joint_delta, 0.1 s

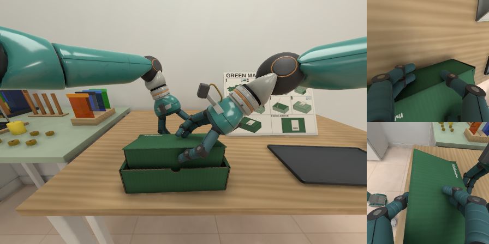R joints 72 54 -72 104 101 -36 46, 453 -2 894, 7 73 -68, 99 3 12, 67, tips 0 -41 146, 12 36 146, -12 50 146. L joints 78 22 -53 48 84 -78 114, 583 12 842, -5 -37 -93, -16 -91 37, 50, tips 0 34 145, 12 -33 147, -12 -33 146. Torso joints 475. Base. Head 0 24. Camera 200 0 1063, 92 0 -40, 0 -100 0

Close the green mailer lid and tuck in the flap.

R483487500479527488487485t500508499i500498500m500488500 L502500500500501499498501t500500500i500500500m500500500 B500500500
